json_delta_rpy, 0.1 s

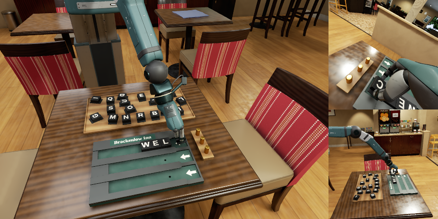R 724 215 816, -11 25 -96, 99 -10 -14, 20, tips 16 22 125, 15 71 125, 6 44 65. Camera 1182 -1 1328, -74 25 -62, 32 95 1

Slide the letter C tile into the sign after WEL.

{"arm": {"position": {"x": -0.3, "y": -0.9, "z": -3.9}, "rotation": {"roll": 0.6, "pitch": 0.3, "yaw": -0.5}, "grip": 0.05}}
